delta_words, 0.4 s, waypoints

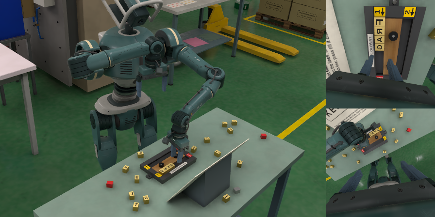R -5 794 1441, 0 100 0, -86 0 -51, 110. L 121 1102 1387, -1 100 0, -55 0 84, 39. Base. Camera 1163, 3 52 85, 100 -6 0

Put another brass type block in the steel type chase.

R right 0 L right 56 down 2 away 74 cw 38 B500500500
